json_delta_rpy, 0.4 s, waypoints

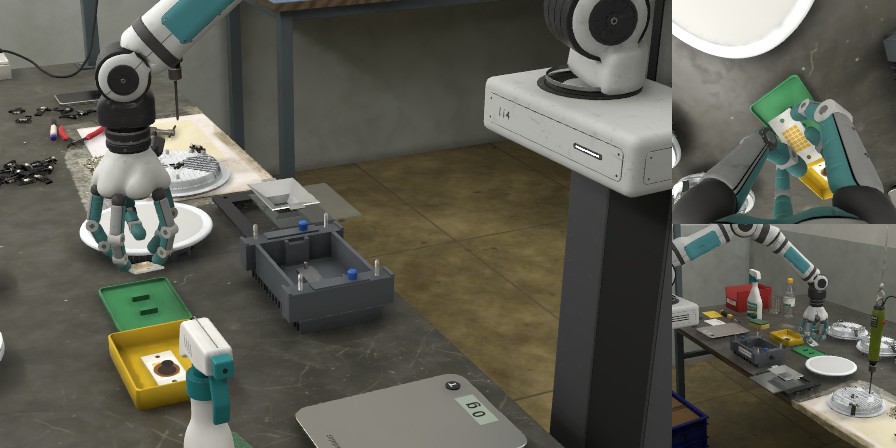R 674 -195 76, 0 0 -100, 7 100 0, 50, tips 0 26 107, 25 -8 146, 22 28 149, -24 29 150, -26 -8 147. Camera 1080 1187 716, -42 -82 -39, -89 46 0

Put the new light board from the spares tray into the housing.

{"arm": {"position": {"x": -47.0, "y": 18.0, "z": 48.3}, "rotation": {"roll": -2.9, "pitch": 0.6, "yaw": 0.0}, "grip": 0.22, "thumb": {"thumb_x": 0.0, "thumb_y": -0.3, "thumb_z": -0.3}, "index": {"index_x": 0.7, "index_y": -0.7, "index_z": 0.8}, "middle": {"middle_x": -7.4, "middle_y": -1.4, "middle_z": -1.4}, "ring": {"ring_x": 6.3, "ring_y": -1.7, "ring_z": -1.1}, "little": {"little_x": 0.0, "little_y": -0.1, "little_z": -0.1}}}
